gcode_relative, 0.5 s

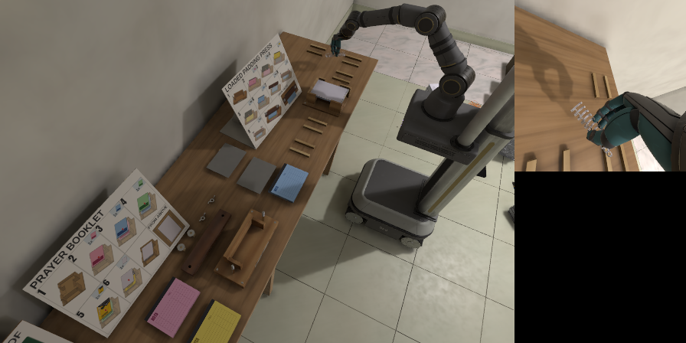R 592 -134 87, -13 17 -98, 68 -70 -21, 15, tips 12 26 105, 18 53 105, 3 53 106. Base. Camera 274 1292 1097, 27 -50 -82, -88 -47 0

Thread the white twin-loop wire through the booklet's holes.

G91 G1 X-18.1 Y18.1 Z5.7 A0.1 B0.0 C-35.5 S0.0
M100 (middle) 0.8 -1.0 -0.4
